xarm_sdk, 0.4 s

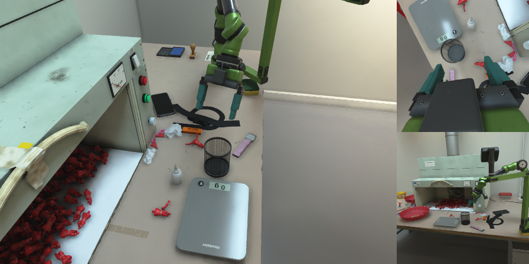R 352 398 184, 42 22 -88, 48 -88 1, 94. Camera 714 863 615, -41 -63 -66, -83 55 -1
arm.set_servo_cartesian([351.8, 397.6, 183.5, 179.2, -28.4, 29.2])
arm.set_gripper_position(850)

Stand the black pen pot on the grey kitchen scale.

arm.set_servo_cartesian([357.4, 424.6, 152.1, 179.9, -31.9, 45.0])
